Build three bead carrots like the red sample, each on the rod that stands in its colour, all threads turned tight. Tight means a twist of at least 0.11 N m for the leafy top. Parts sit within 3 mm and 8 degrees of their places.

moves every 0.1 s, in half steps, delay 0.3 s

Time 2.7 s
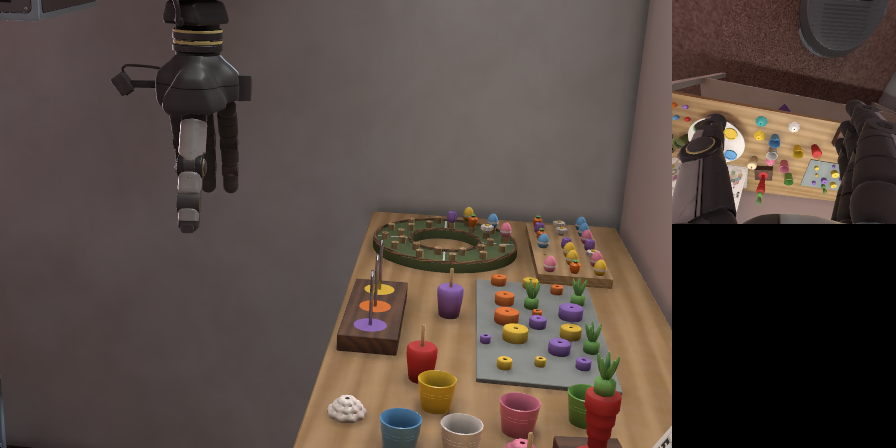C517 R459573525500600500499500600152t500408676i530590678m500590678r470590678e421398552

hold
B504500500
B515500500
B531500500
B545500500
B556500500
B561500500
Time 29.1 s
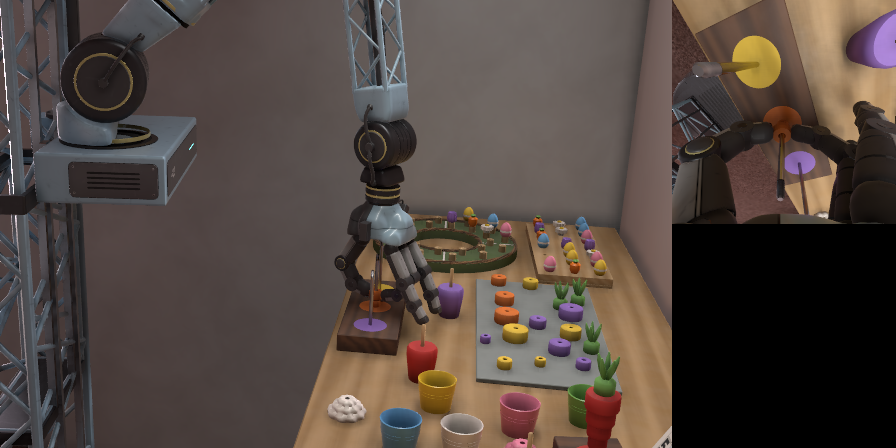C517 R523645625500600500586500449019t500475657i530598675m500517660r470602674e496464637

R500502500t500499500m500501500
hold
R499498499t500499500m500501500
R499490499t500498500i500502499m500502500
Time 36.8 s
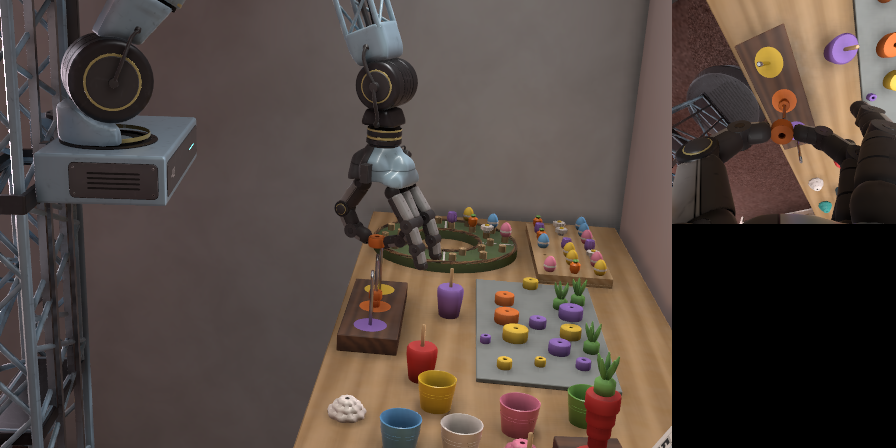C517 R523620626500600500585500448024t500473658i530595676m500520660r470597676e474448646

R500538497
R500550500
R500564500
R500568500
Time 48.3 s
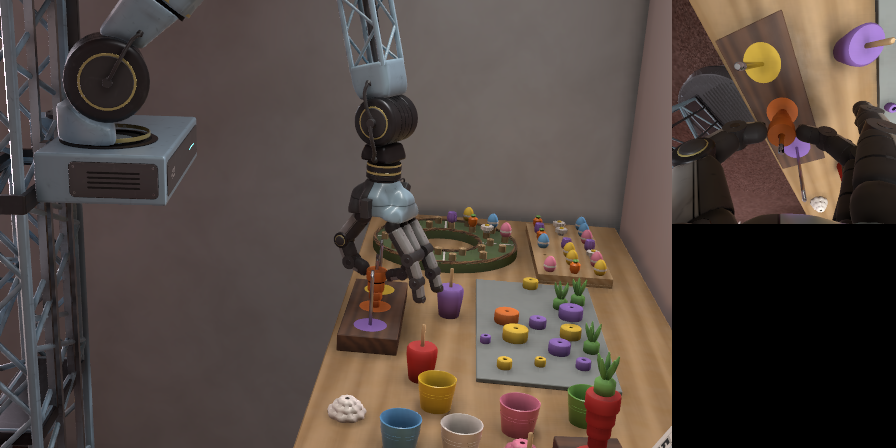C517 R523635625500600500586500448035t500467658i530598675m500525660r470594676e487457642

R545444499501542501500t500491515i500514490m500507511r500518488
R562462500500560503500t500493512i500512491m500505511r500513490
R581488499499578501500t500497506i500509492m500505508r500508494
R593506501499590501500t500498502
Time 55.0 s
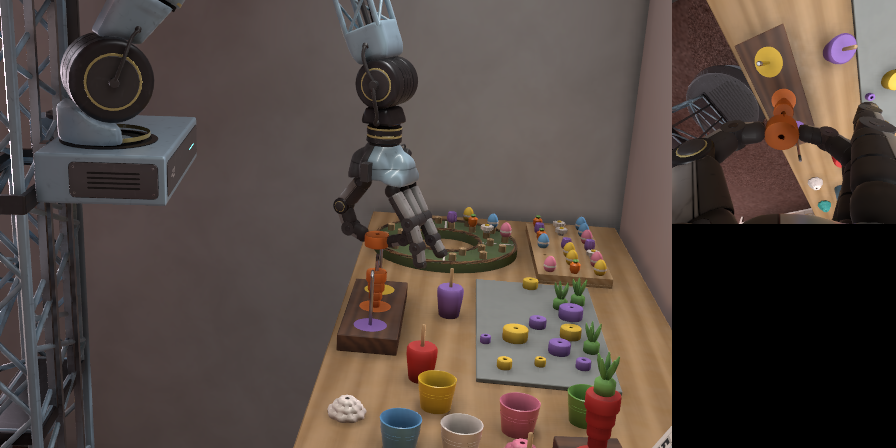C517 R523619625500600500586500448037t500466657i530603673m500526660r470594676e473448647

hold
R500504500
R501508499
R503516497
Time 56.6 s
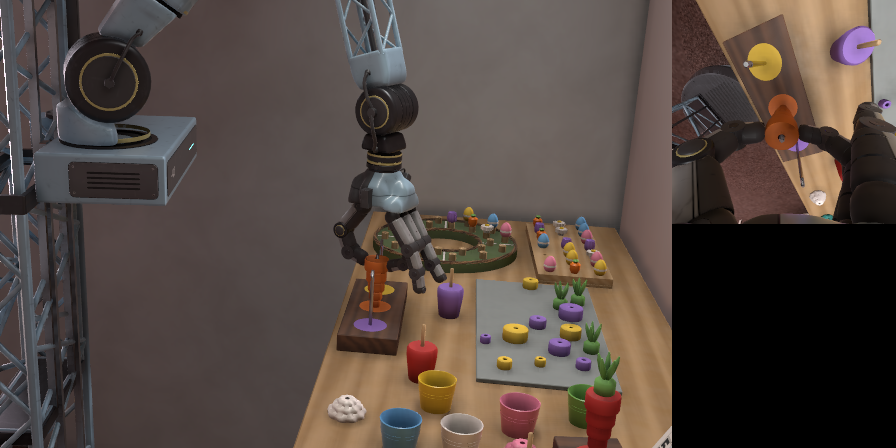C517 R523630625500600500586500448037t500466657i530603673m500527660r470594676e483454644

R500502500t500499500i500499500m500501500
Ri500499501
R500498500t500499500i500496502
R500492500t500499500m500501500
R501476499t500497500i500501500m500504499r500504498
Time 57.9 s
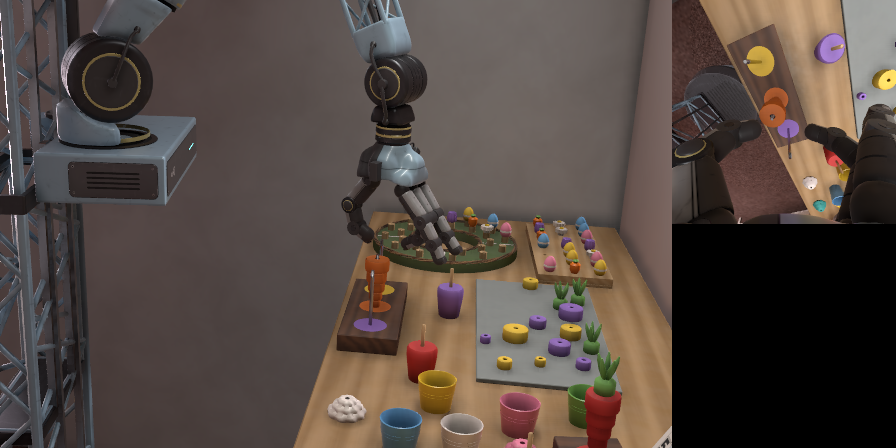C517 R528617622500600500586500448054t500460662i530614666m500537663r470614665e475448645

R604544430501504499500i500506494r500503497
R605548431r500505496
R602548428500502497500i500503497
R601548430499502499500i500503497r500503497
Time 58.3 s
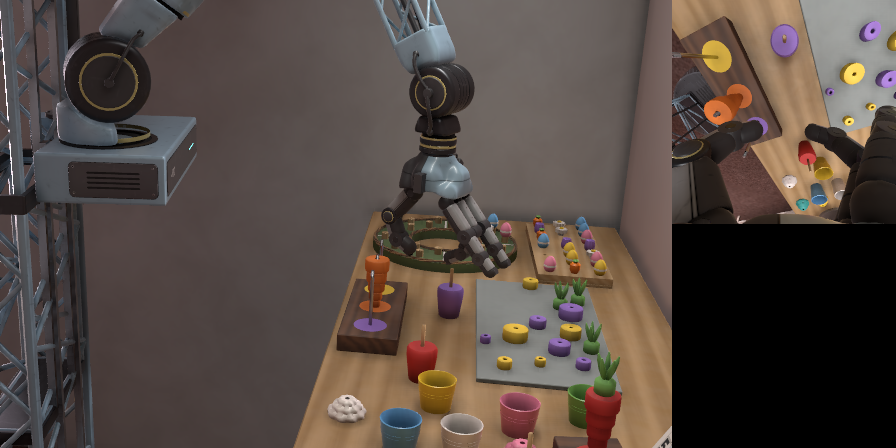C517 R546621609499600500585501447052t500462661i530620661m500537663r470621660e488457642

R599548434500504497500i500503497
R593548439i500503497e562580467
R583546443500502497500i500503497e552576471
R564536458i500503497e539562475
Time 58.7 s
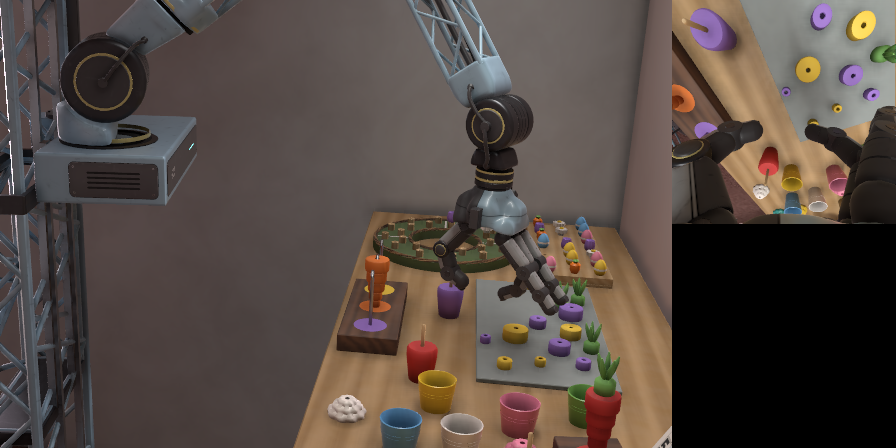C517 R567630595499600500584501445052t500461661i530620661m500537663r470625657e504473634

R545526469499502496500i500503497
R525514483i500503497
R513508494
hold
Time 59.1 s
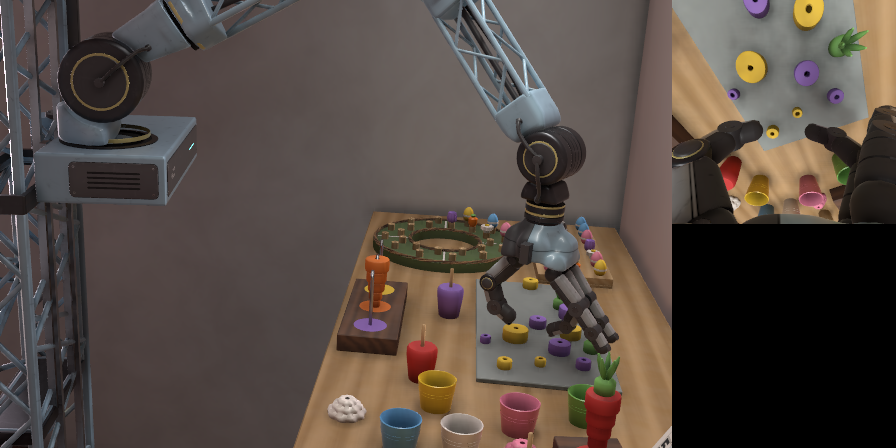C517 R583639583498600500583501444052t500461661i530618663m500537663r470625656e515489628

hold
hold
R500500500
hold
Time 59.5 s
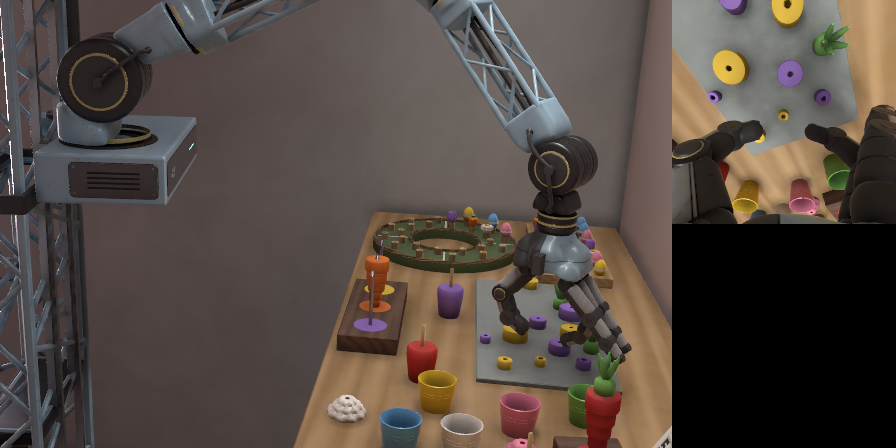C517 R587642581500600500582500443052t500461661i530616665m500537663r470625656e517492626

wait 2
R500510500t500504497i500509492m500496497
R500520500t500505497m500495497
R499530501
R501532501m500496499
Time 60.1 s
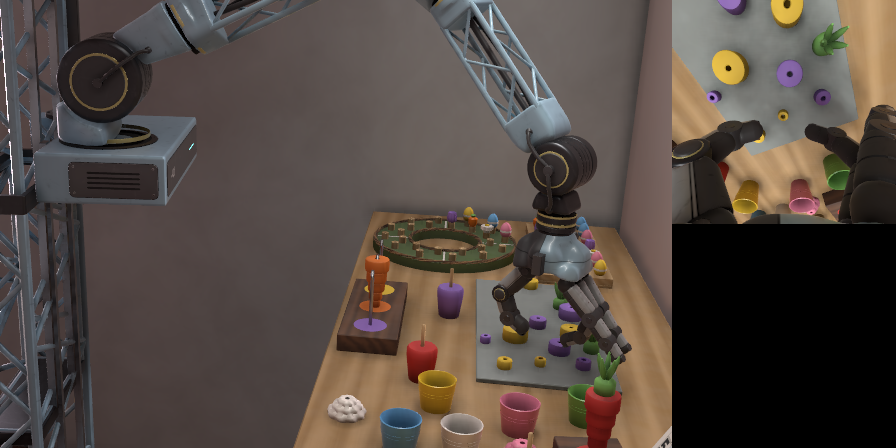C517 R587642581500600500582500443052t500461661i530616665m500537663r470625656e517492626

R499534501m500495500
R500534500t500501501m500495500
R499528501t500502501m500495500
R500520500500500500500t500506501m500495500
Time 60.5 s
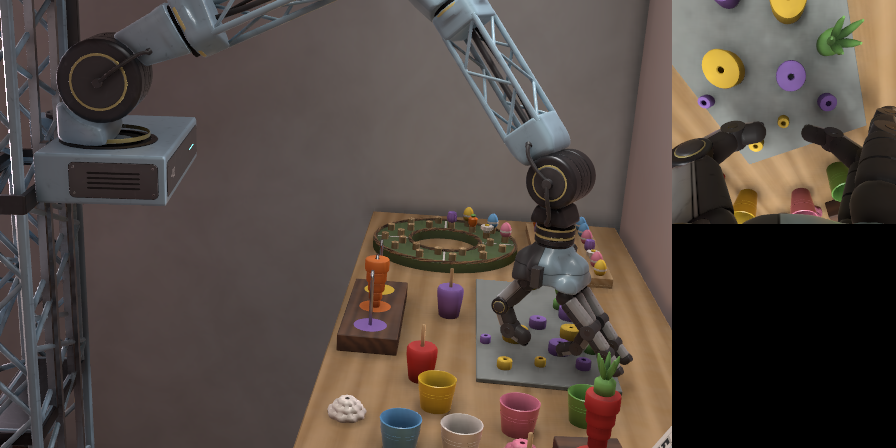C517 R587648581500600500582500443042t500466657i530620661m500531660r470625656e519495625

R500514500t500506500m500495500
R500510500m500495500
Rt500504500m500495500
Rt500503500m500495500
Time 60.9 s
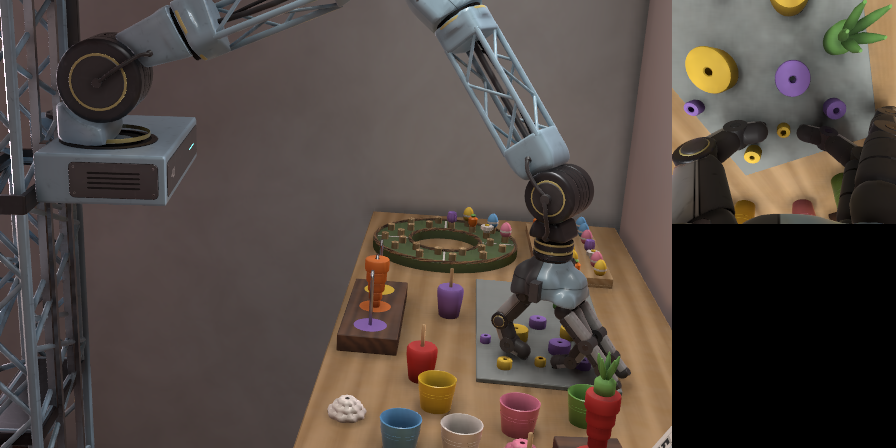C517 R587653581500600500582500443035t500468658i530620661m500526660r470625656e521499624

Rt500504500m500495500
Rt500504500m500495500
Rt500505500m500495500
Rm500495500
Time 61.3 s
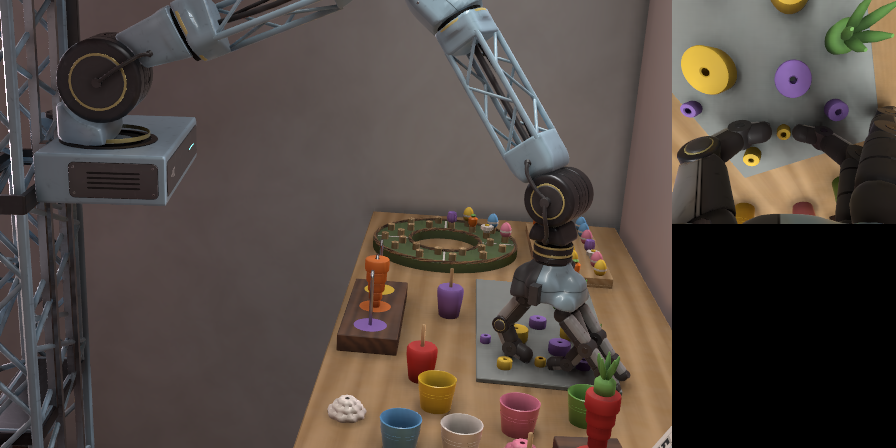C517 R587654581500600500582500443023t500473658i530620661m500520660r470625656e521500624

Rt500505500m500495500
Rt500501499m500498499r500499501
Rt500502498i500503498m500496497r500496503
Rt500504497i500498501m500493495r500493506
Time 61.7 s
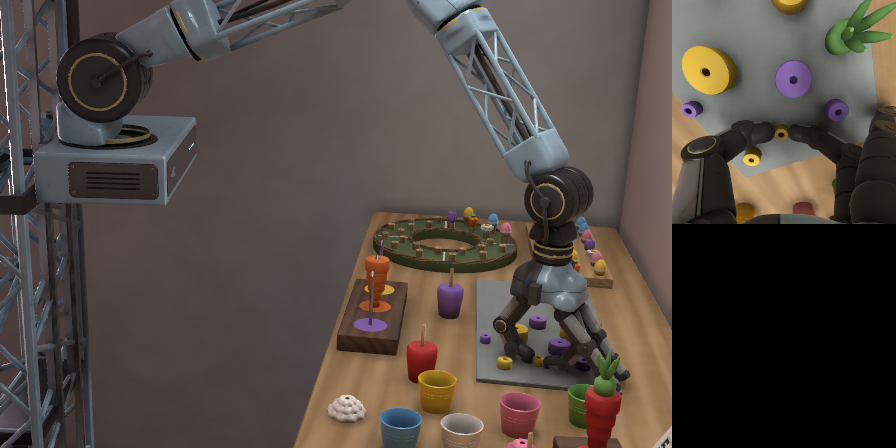C517 R587654581500600500582500443015t500476659i530620661m500515661r470625656e521499624

R500500500i500494505r500493506
R500496500t500506498i500492506m500492497r500492506
R500490500t500504499i500492506m500494498r500492506
R499478501i500492506m500495498r500492506
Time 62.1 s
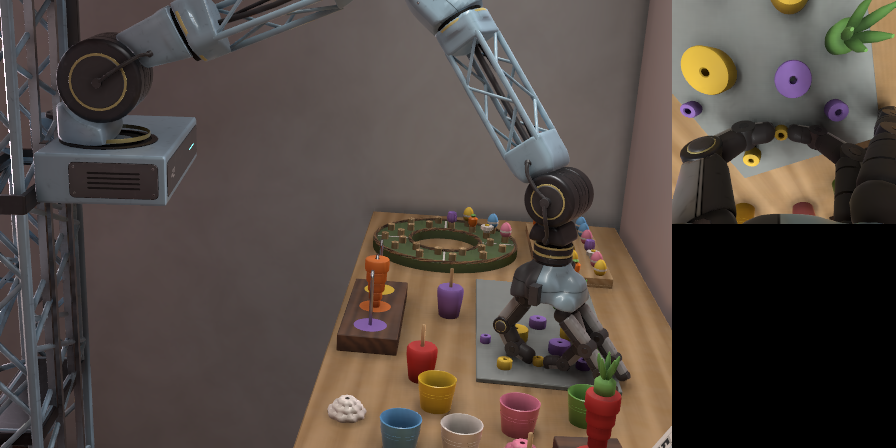C517 R587654581500600500582500443013t500477658i530620661m500514659r470620660e521500624

R496462504500498500500i500492505r500492505
R487440512500494500500t500502499i500493504m500496499r500492505
R478424523499488501500i500497502
R463422539500480503500i500497502m500496498
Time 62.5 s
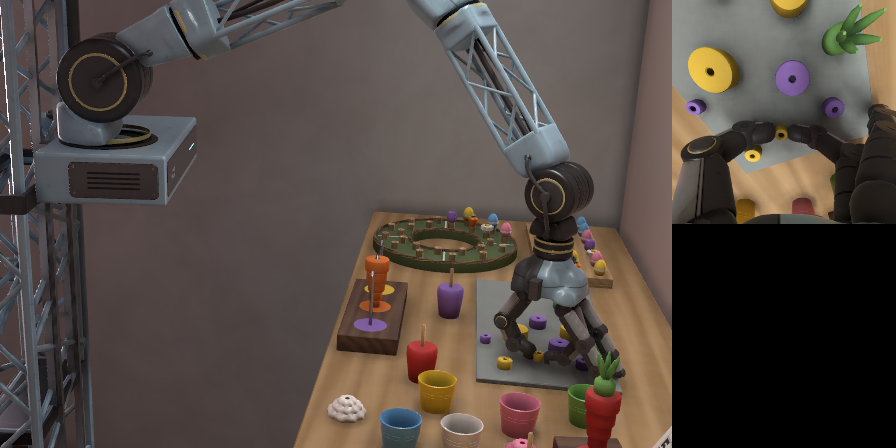C517 R587652581500600500582500443013t500478658i530613667m500514660r470612667e520498624

R449428554501474501500i500498501
R435440568501468501500t500503499i500498501m500494497
R424452577500462500500t500504498i500498501m500494497r500497501e440424538
R420464584499460501500i500495502m500493496r500495503e442432540
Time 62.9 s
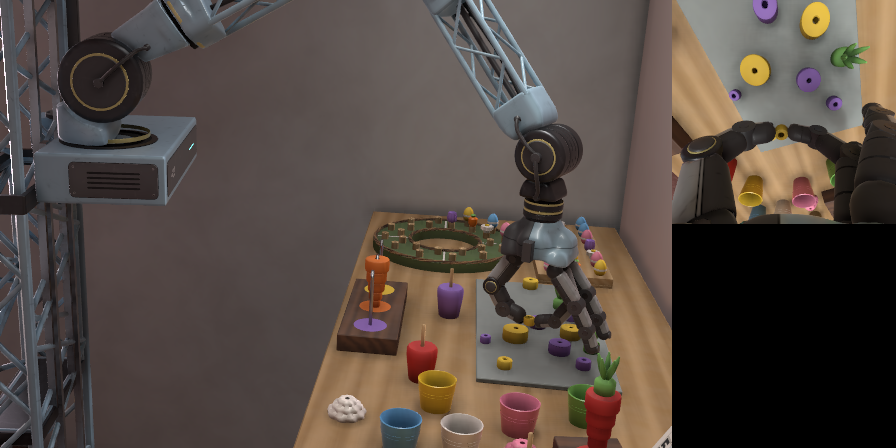C517 R582637587500600500588500452013t500477658i530607671m500514661r470605671e514486628

R418470585500462503500i500494503r500494503e442436534
R415472585500462503500t500505498i500494503m500492496r500494503
R415476585500460503500i500495503
R417478587500460503500i500495502r500497501
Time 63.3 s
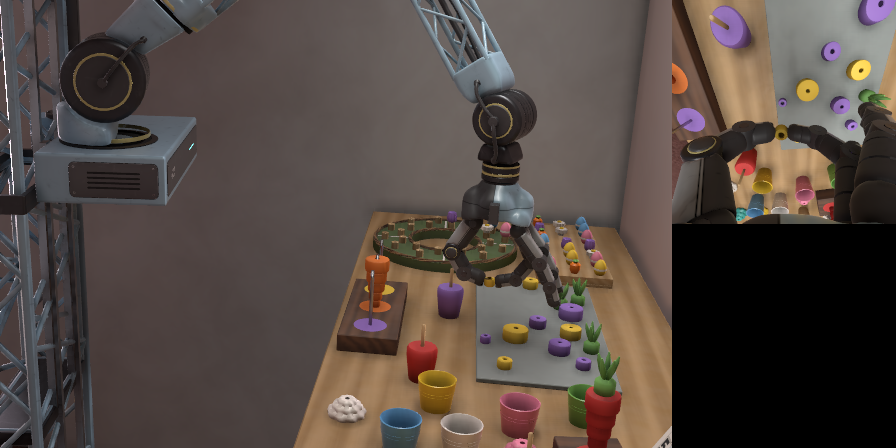C517 R567627603501600499597499477013t500477658i530602673m500514660r470601673e501470634

R417480587501462501500r500498501
R417482587501462501500
R417484587501462501500
R423486581500464503500
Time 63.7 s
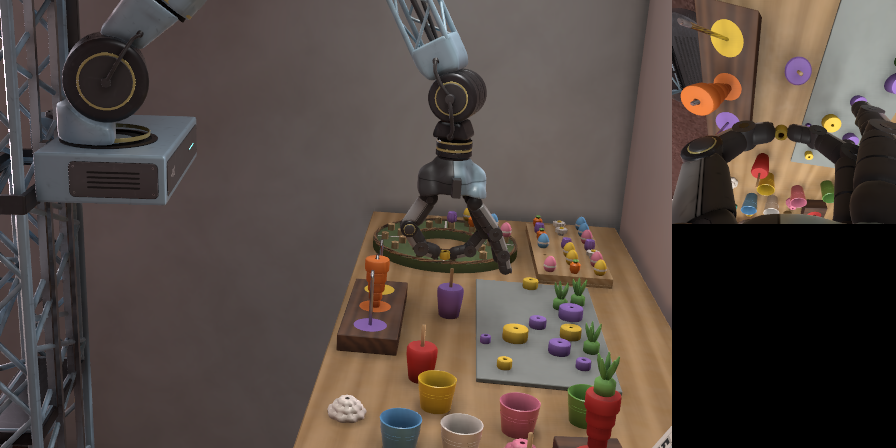C517 R550622621500600499600500504012t500478658i530596676m500513660r470596676e489458640

R430490572500468503500
R447496554501476501500
R463498539501484501500
R479500522501490501500
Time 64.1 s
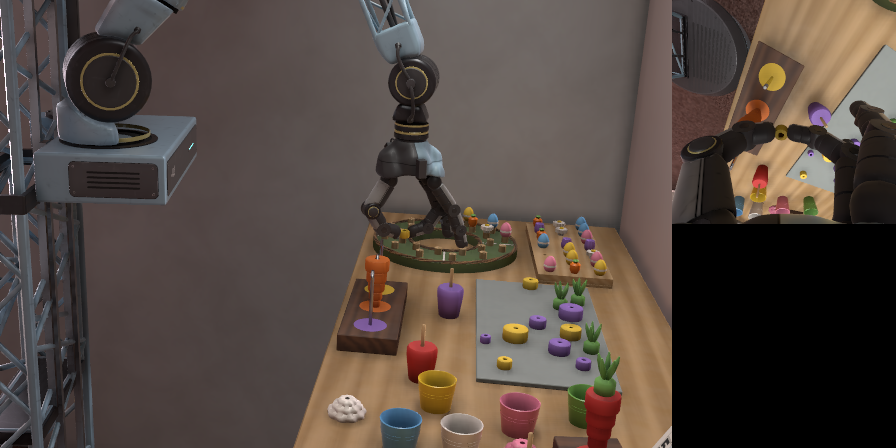C517 R533619638500600499595500530012t500478658i530594676m500513660r470595676e478450644

R490500512t500503498m500495497
Rt500502499i500504499m500497499r500503498
Ri500508497r500507497
Ri500509496r500509496
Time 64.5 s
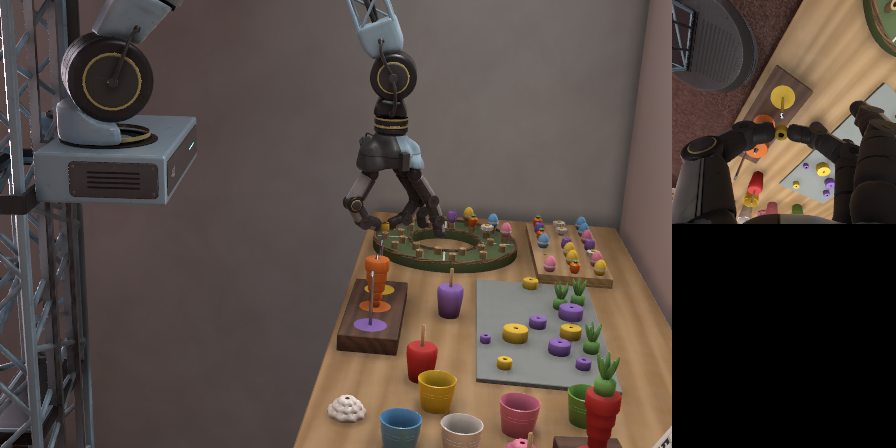C517 R526619646500600500592500540012t500478658i530594676m500513660r470595676e473447647

Ri500507496m500496498r500508496
hold
hold
R499504501i500502499r500502499
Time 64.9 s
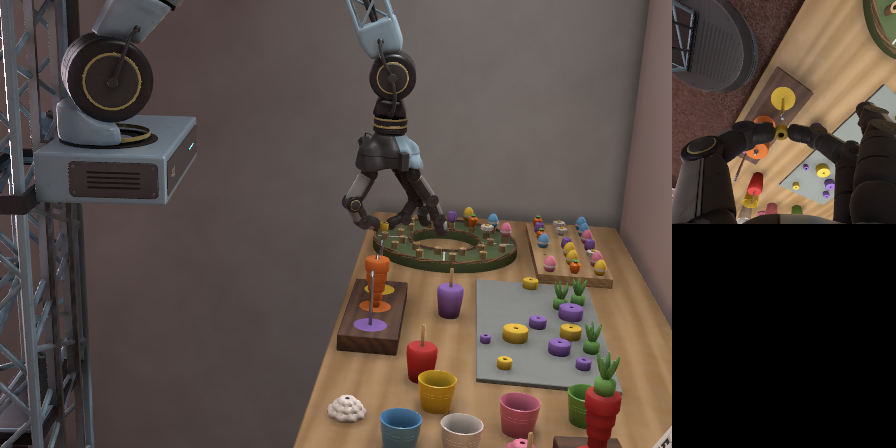C517 R526619646500600500592500540013t500477658i530602673m500514660r470603673e473447647

R498510504
R498518504
R498524504
R498534504
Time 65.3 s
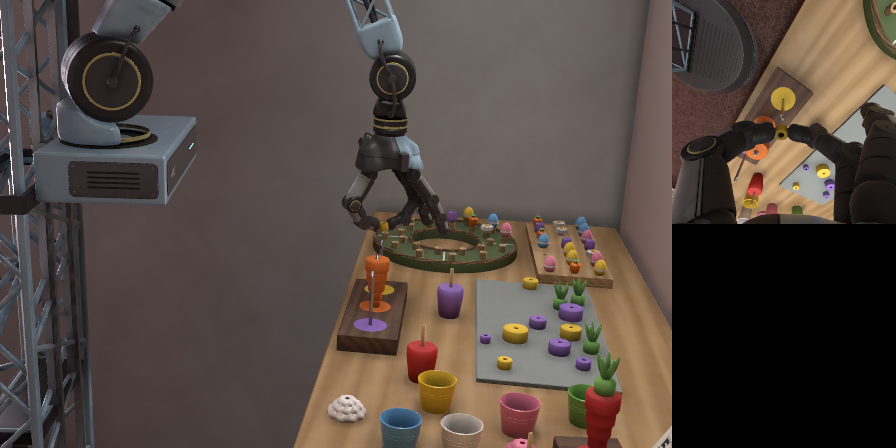C517 R526619646500600500592500540013t500477658i530606671m500514660r470606671e473447647

R499546501
R500562500
R500576500
R500584500m500495498
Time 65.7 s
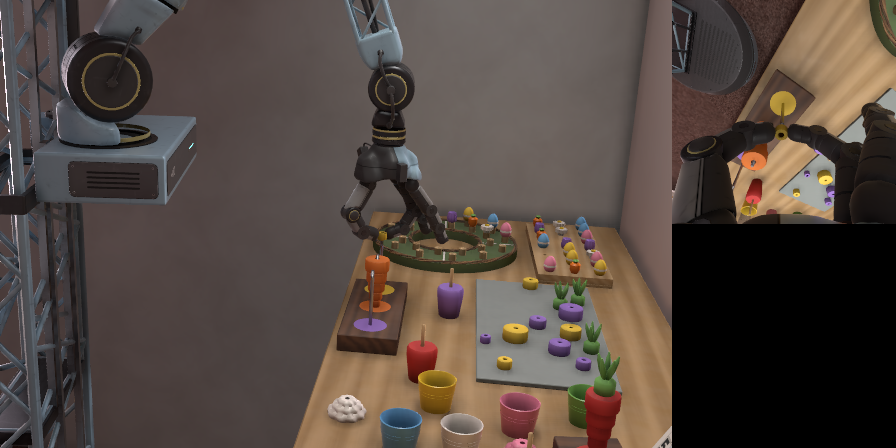C517 R526625647500600500592500540013t500477658i530607670m500514660r470607670e477450648

R499582501t500503499i500498501m500494497r500499501
R499562499i500497502r500497502
R500540500t500504498i500495503m500493496r500496502
R500518500i500494503
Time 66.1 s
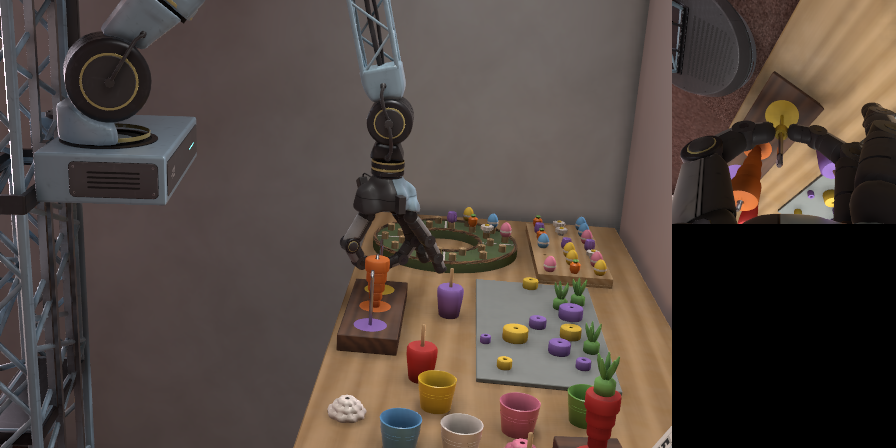C517 R526639647499600500592501540013t500477658i530607670m500514660r470607670e489460648

Rt500503499i500496502m500495498r500497502
Rt500502499i500499500m500496498r500498501
Ri500503498r500501499
Rm500497498
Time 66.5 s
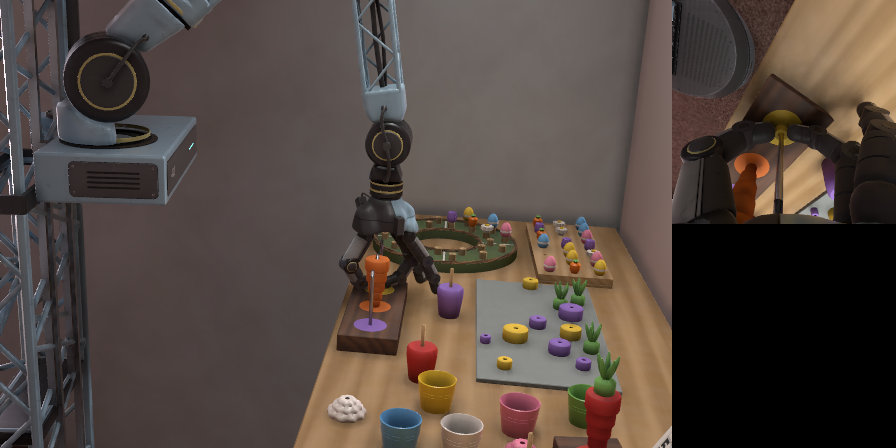C517 R526649647499600500592500540013t500477658i530601674m500513660r470603673e497467647

Rt500501500i500501500m500499500r500502499
Rt500499500i500498501m500501500r500500501
R500502500r500499501
Rt500499500i500498501
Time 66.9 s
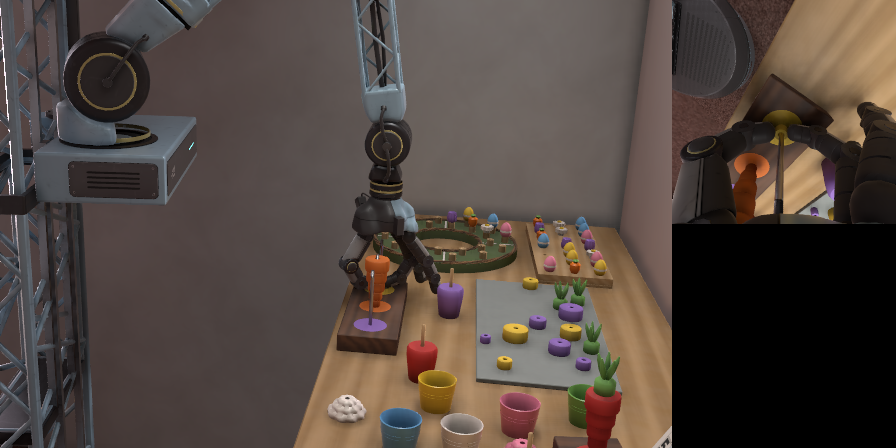C517 R526648647500600500592500540013t500477658i530603672m500514660r470603672e497467647

Rt500499500m500501500
Rt500496500m500503500
Rt500492501i500508496m500510500r500508495
Rt500489500i500515491m500515499r500514491
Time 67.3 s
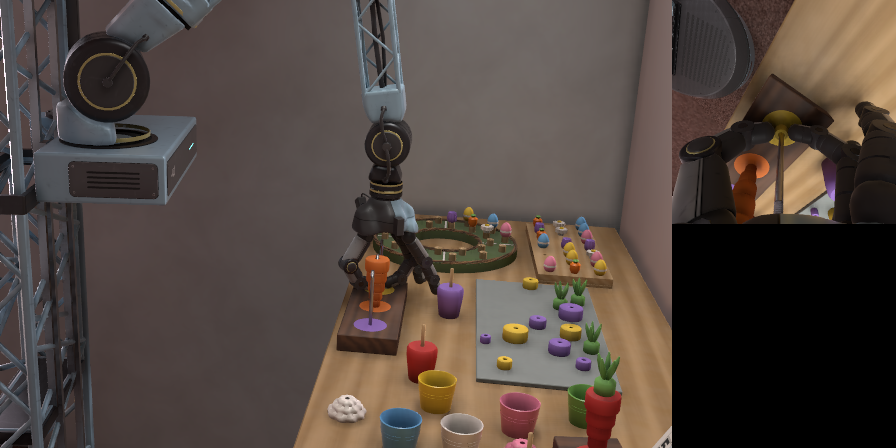C517 R526649647500600500592500540016t500476658i530601673m500515660r470602673e497467647

Rt500487500i500516489m500514500r500515490
Rt500484504i500513490m500512500r500513490
Rt500486506i500510492m500508503r500509492
R499500499t500488506i500507494r500506494
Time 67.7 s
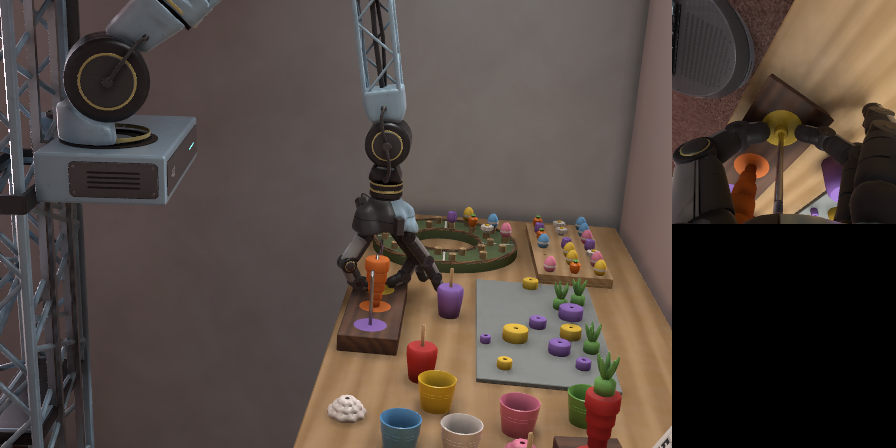C517 R526649647500600500592500540029t500471658i530608670m500523660r470609669e497467647

Rt500490505i500505496r500504496
Rt500491504
hold
Rt500493503
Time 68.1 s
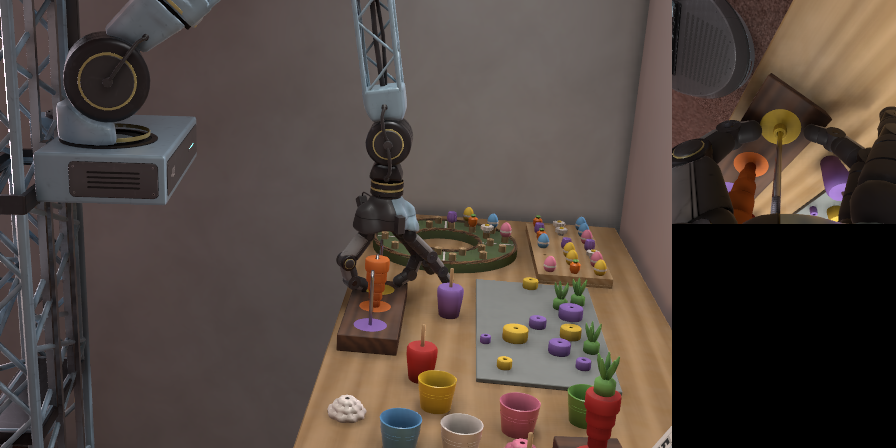C517 R526648647500600500592500540053t500459660i530623659m500535662r470623658e497467647

R496504498t500494502r500501500
R496500498t500495501
R497484497t500496500
R499464496t500498499
R505436490500504497500t500502501e447452505
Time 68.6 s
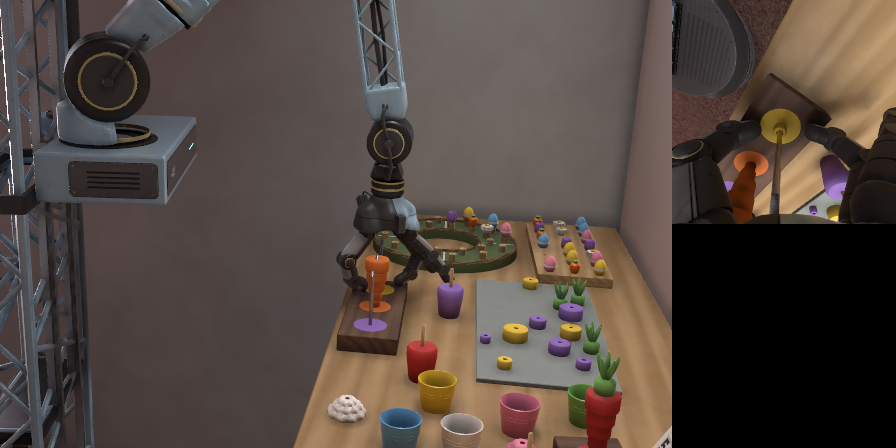C517 R526648647499600500592501540053t500459661i530625657m500536663r470625657e496467648

R512418484499508499500t500505501e435444506
R523412468500516500500t500505499e436446496
R533420451500522500500t500505498e451456485
R547442430500528500500
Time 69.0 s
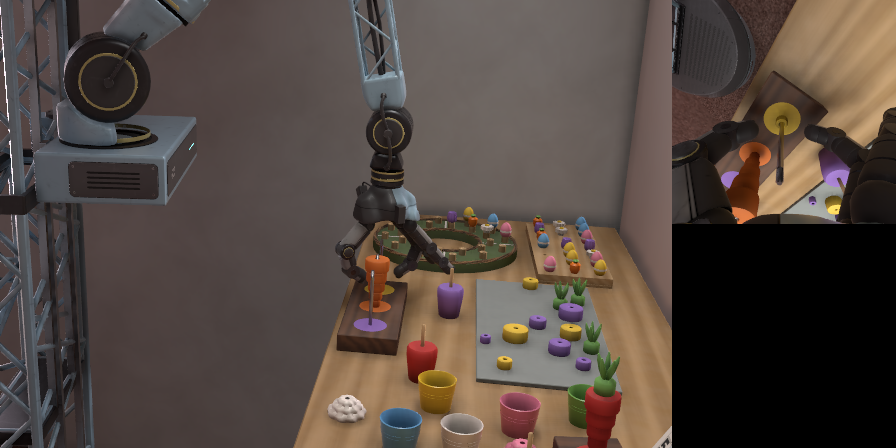C517 R526641646500600500592500539057t500456661i530625657m500536663r470625657e491461648

R558464418499532501500
R565488405500534503500
R570504401500536500500
R568518400500536500500
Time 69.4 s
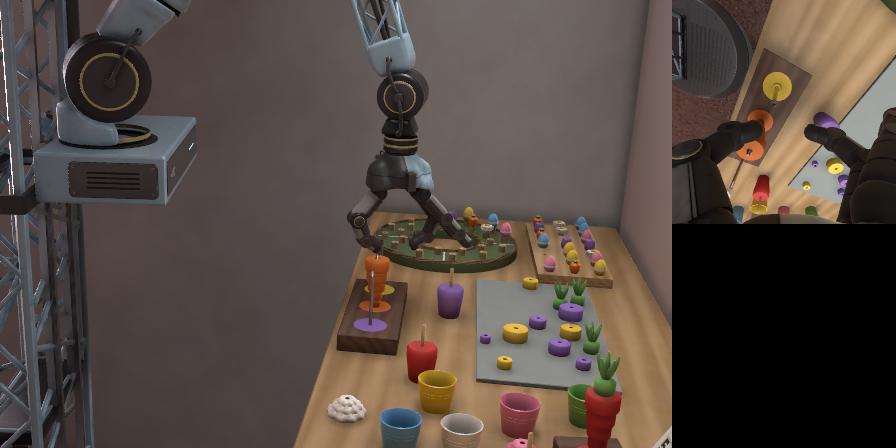C517 R533625637501600500597499526051t500461661i530625657m500536663r470625657e481452645

R570524401499536499500
R568532403500536500500
R568536403499536499500
R565540402499534499500e560560467
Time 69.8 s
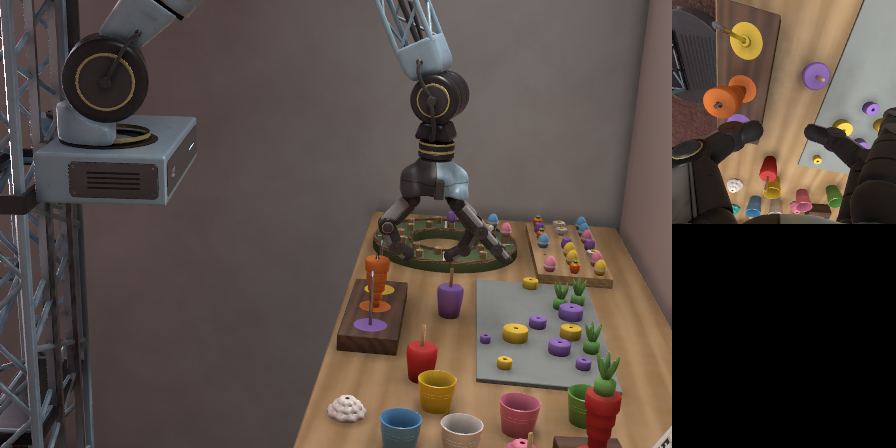C517 R546624617500600500600500501051t500462661i530625657m500536663r470625657e488457637

R564540407499534499500e557562467
R559542413499532499500e553562466
R553540422499530499500e545560467
R539534442500522497500e534548475
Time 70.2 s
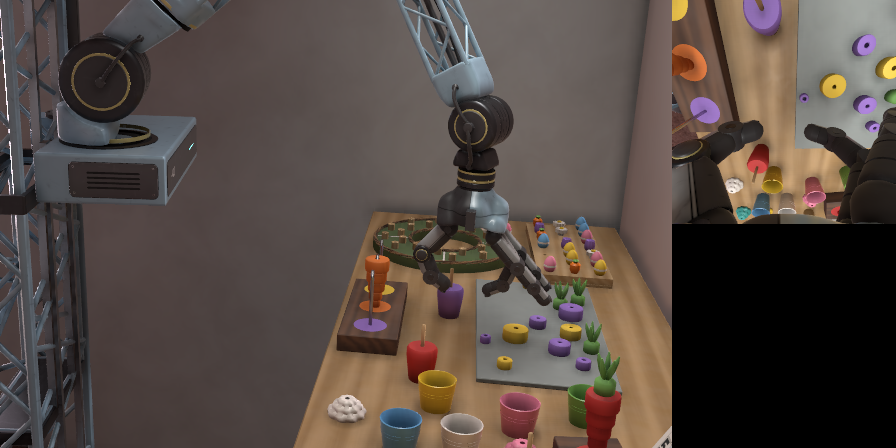C517 R559631597499600500597501476051t500462661i530625657m500536663r470625657e501468630

R529524460500516497500e523534481
R515514478
R506506489499504499500
R500502497
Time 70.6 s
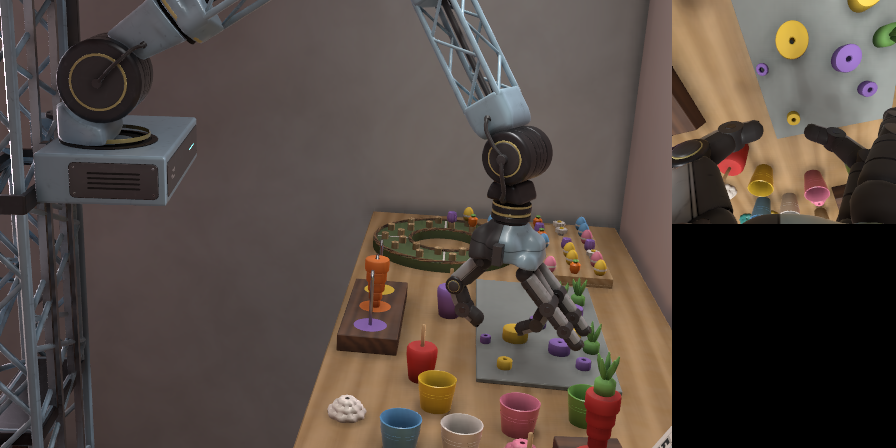C517 R570640581499600500590501457051t500462661i530625657m500536663r470625657e510481623

hold
R501500501
hold
hold
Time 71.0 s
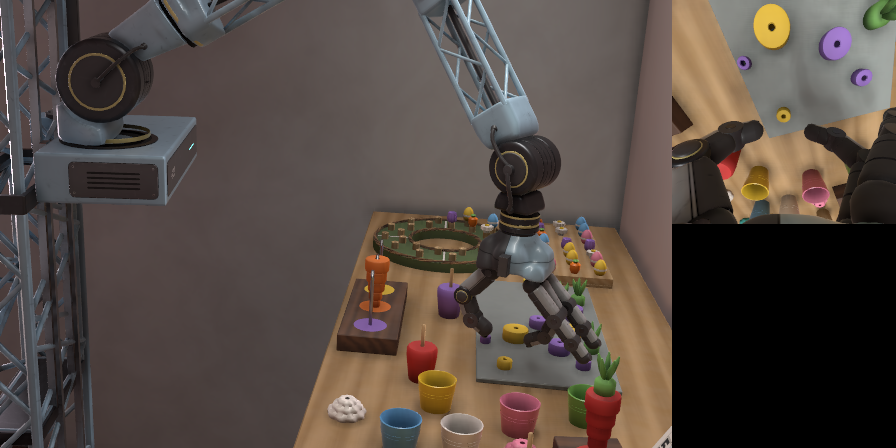C517 R572641578500600500588500453051t500462661i530625657m500536663r470625657e512483622

hold
R500512500t500501499m500498498
R500526500t500504497m500495497
R499540501m500495498
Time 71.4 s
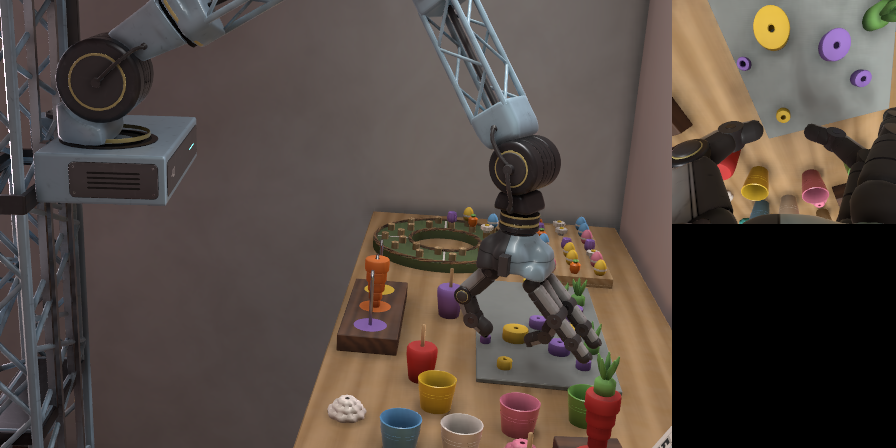C517 R572641578500600500588500453051t500462661i530625657m500536663r470625657e512483622

R499544501t500503499m500496499
R500540503t500502500m500495500
R501534501t500502500m500495500
R500522500t500502500m500495500
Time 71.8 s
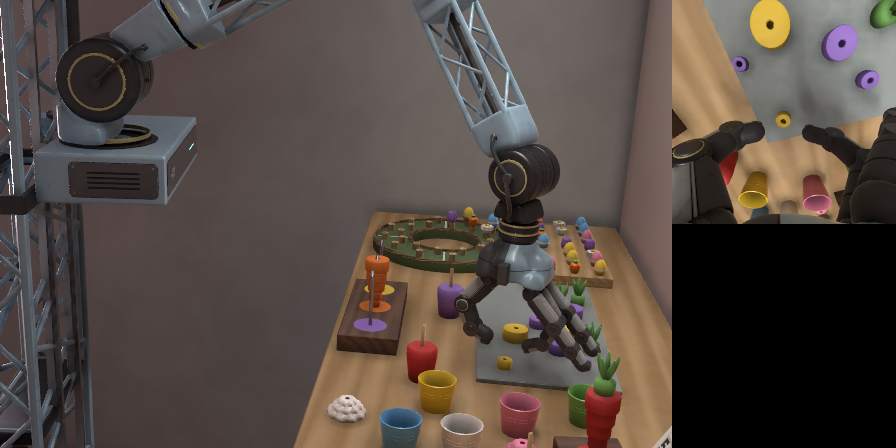C517 R572646578500600500588500453044t500465658i530625657m500532660r470625657e514486621

R499512499t500505500m500495500
Rt500505500m500495500
Rt500505500m500495500
Rt500504500m500495500
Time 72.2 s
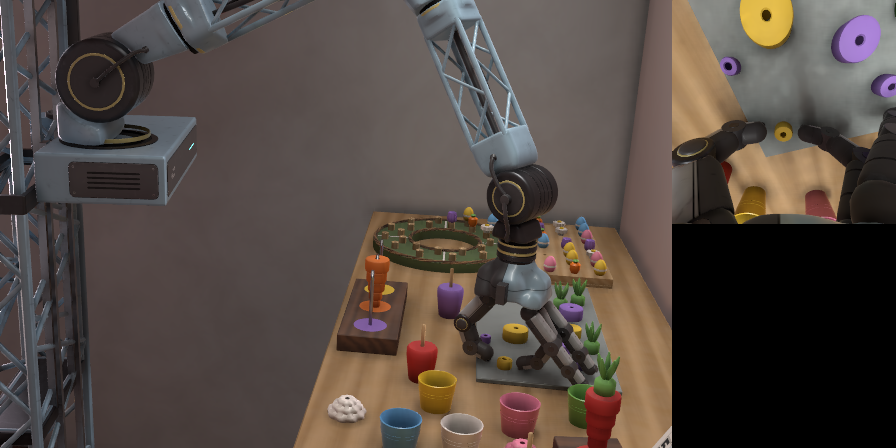C517 R572653579500600500588500453037t500467658i530625657m500527660r470625657e517491620

Rt500504500m500495500
Rt500504500m500495500
Rt500504500m500495500
Rt500500499m500499499
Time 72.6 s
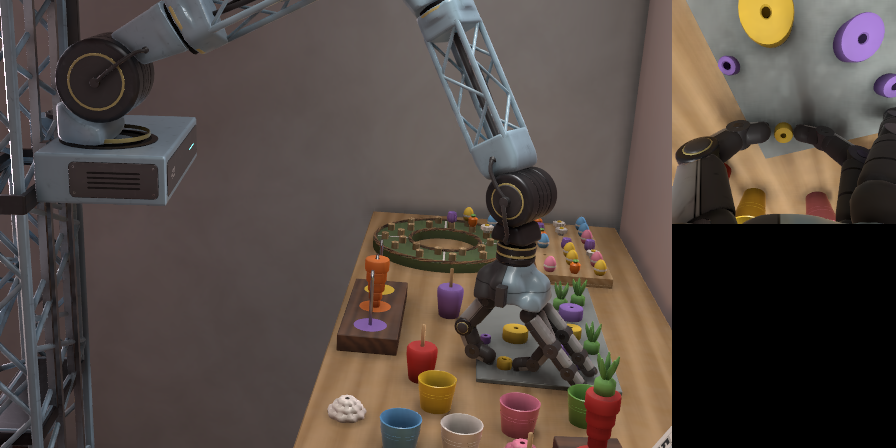C517 R572654579500600500588500453026t500472658i530625657m500521660r470625657e517491619

Rt500501499i500497502m500496498r500498501
Rt500503498i500493506m500494496r500494505
Rt500504498i500493506m500493496r500491508
Rt500506498i500492506m500492497r500492506
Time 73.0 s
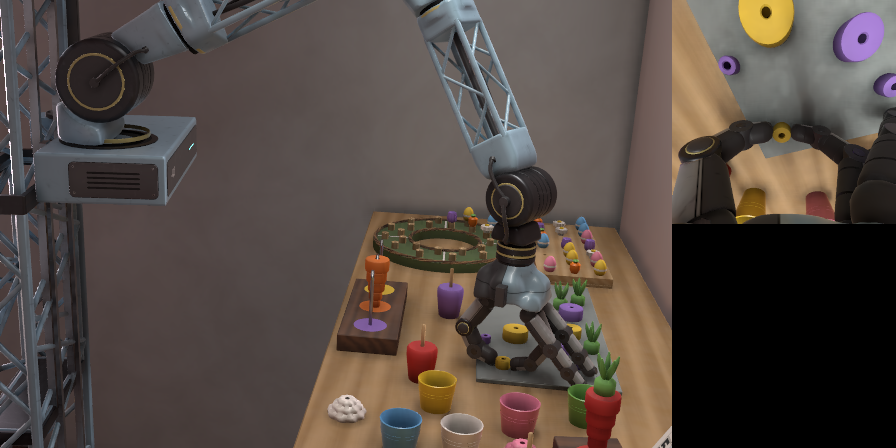C517 R572654578500600500588500453020t500474658i530625657m500518661r470625657e517491619

R500498500i500492506r500494505
R499492501i500492506r500495504
R494482508500496500500i500492505r500493504
R486468518500492500500i500492505r500496503
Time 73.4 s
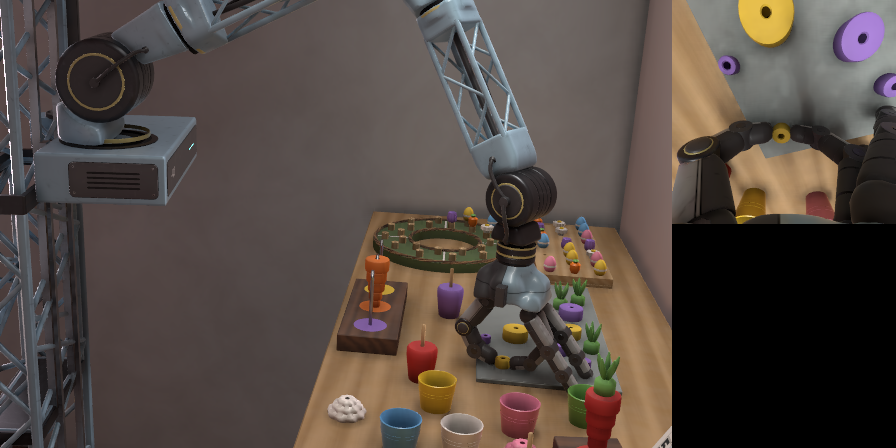C517 R572654578500600500588500453019t500475657i530618662m500517659r470614666e517491619

R477452534500486500500i500492505r500499501
R465442551501480501500i500492505m500492496
R453440570501472501500i500492505
R442442582500468503500i500492504
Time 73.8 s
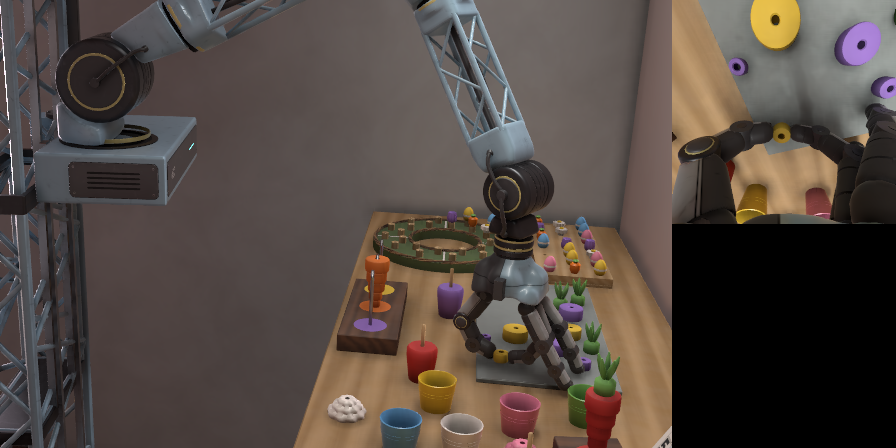C517 R571650580501600500589499455018t500475658i530609669m500517660r470605672e515488620

R436446591499464501500
R435450592500464500500e440434547
R432454595501462501500i500497501
R433458596500462503500
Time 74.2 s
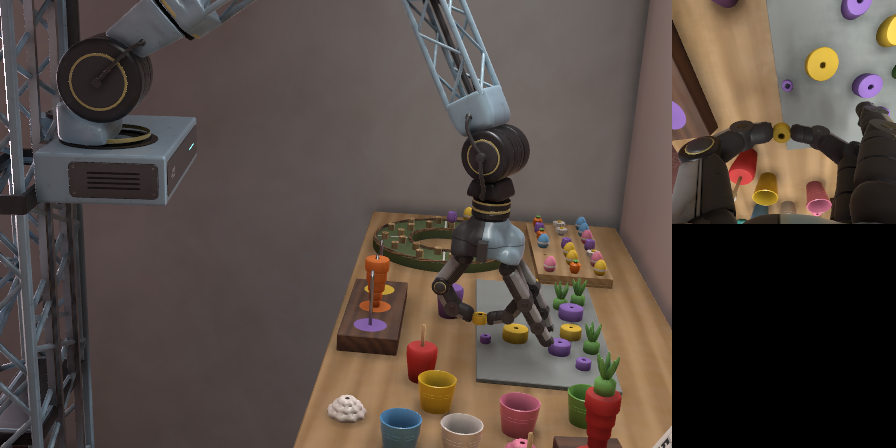C517 R562639593500600500596500472018t500475658i530600674m500517660r470606671e505474626

R432460597500464503500
R432462597501464501500
R432464595501464501500
R432468595501464501500
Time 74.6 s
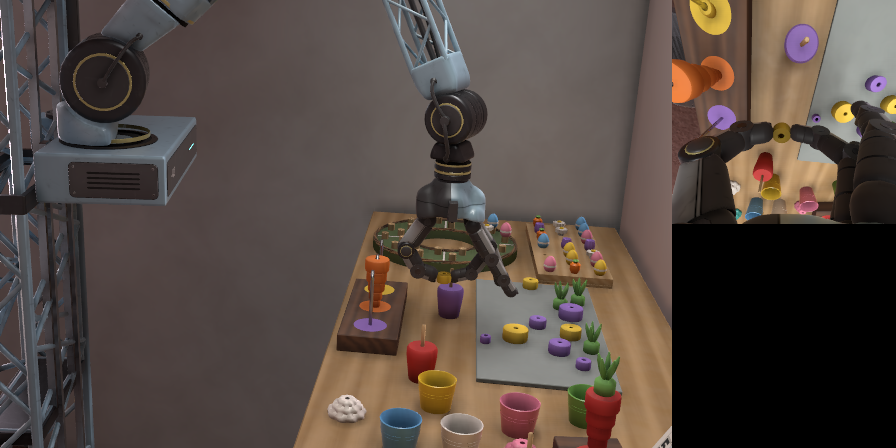C517 R549629612501600500600499498018t500475658i530595676m500517660r470606671e493461635

R438478589500468503500
R445486580500472503500
R458494560501478501500
R471498543501484501500
